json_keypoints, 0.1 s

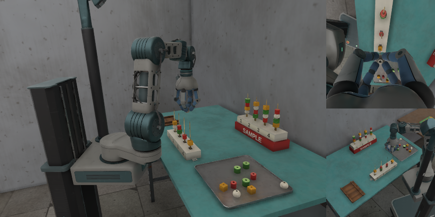R 363 223 250, 0 -1 -100, 94 -33 0, 18, tips 0 -19 156, 18 0 156, 0 18 156, -19 0 156. Base. Camera 354 -828 574, -10 95 -29, 99 9 -6
{"arm": {"points": [363.6, 224.1, 370.0, 345.2, 229.7, 250.0, 381.4, 217.1, 250.0], "thumb": [0.0, -19.0, 156.3], "index": [18.2, 0.0, 155.8], "middle": [0.0, 18.3, 156.4], "ring": [-19.1, 0.0, 156.2]}, "base": [0.0, 0.0, 0.000]}

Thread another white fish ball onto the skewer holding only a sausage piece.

{"arm": {"points": [349.4, 261.4, 372.2, 337.6, 265.0, 252.3, 360.1, 257.2, 252.2], "thumb": [0.0, -15.8, 155.3], "index": [14.7, 0.0, 154.8], "middle": [0.0, 12.8, 154.4], "ring": [-14.6, 0.0, 154.2]}}
